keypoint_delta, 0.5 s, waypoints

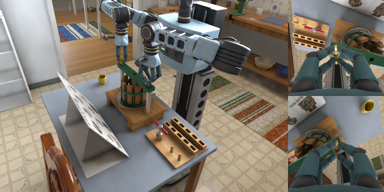R -97 477 983, 0 100 0, -7 0 100, 0, tips 19 -6 130, 19 9 131, -19 8 131, -19 -7 130. L 41 479 776, 0 100 0, -76 0 65, 0, tips 18 7 130, 19 -8 130, -19 -7 130, -19 9 130. Base. Camera 734, 2 59 81, 100 -4 0

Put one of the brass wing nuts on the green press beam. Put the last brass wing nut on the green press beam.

R500502500500499488499499509t500491500i500509500m500509500r500492500 L500502500493500507508500494t500509500i500492500m500491500r500509500 B500500500
